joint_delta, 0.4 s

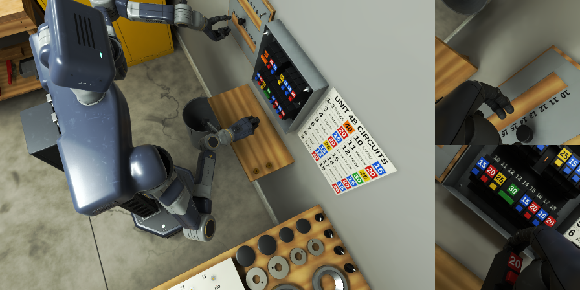R joints 63 32 -112 111 -32 -56 66, 506 -79 1032, 56 4 -83, 82 10 56, 68, tips 14 5 125, 24 88 125, 6 88 125, -10 43 56, -22 41 51. L joints 73 88 -92 102 55 -44 -138, 611 348 1202, 100 -3 -1, 1 0 100, 42, tips 15 -18 125, 23 -75 125, 6 -75 125, -10 -40 66, -21 -39 60. Torso joints 717. Base. Camera 141 -443 1989, 20 34 -92, 90 -44 3

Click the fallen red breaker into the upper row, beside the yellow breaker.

R457441524498257507588485t508568472i497465493m499468490r500500500l501500500 L500498499500498501500501t500500500i500500500m500500500r499500500l500500500 T501 B500500500
